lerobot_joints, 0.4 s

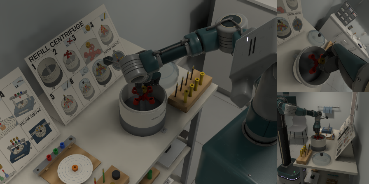R joints 84 33 -100 97 58 -105 137, 551 -151 166, 0 0 -100, 32 -95 0, 12, tips 15 28 125, 15 64 125, 7 45 62, -10 43 56, -22 41 51. Torso joints 751. Base. Camera -114 509 1169, 49 -47 -74, -68 -73 1
{"j1.pos": 83.7, "j2.pos": 32.7, "j3.pos": -100.2, "j4.pos": 97.4, "j5.pos": 57.7, "j6.pos": -105.0, "j7.pos": 136.9, "grip.pos": 12, "thumb_x.pos": 14.9, "thumb_y.pos": 27.6, "thumb_z.pos": 124.7, "index_x.pos": 15.1, "index_y.pos": 64.2, "index_z.pos": 125.0, "middle_x.pos": 6.9, "middle_y.pos": 44.7, "middle_z.pos": 62.3, "ring_x.pos": -10.0, "ring_y.pos": 43.0, "ring_z.pos": 55.9, "little_x.pos": -21.7, "little_y.pos": 41.4, "little_z.pos": 50.7, "t1.pos": 751.3, "forward.pos": 0.0, "left.pos": 0.0, "turn_left.pos": 0.0}

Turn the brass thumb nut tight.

{"j1.pos": 87.6, "j2.pos": 43.2, "j3.pos": -106.3, "j4.pos": 109.9, "j5.pos": 45.4, "j6.pos": -83.2, "j7.pos": 107.9, "grip.pos": 17, "thumb_x.pos": 15.0, "thumb_y.pos": 24.0, "thumb_z.pos": 124.9, "index_x.pos": 15.1, "index_y.pos": 68.1, "index_z.pos": 125.1, "middle_x.pos": 6.9, "middle_y.pos": 44.6, "middle_z.pos": 62.9, "ring_x.pos": -10.0, "ring_y.pos": 42.0, "ring_z.pos": 55.9, "little_x.pos": -21.2, "little_y.pos": 41.2, "little_z.pos": 51.0, "t1.pos": 751.3, "forward.pos": 0.0, "left.pos": -0.2, "turn_left.pos": 0.0}
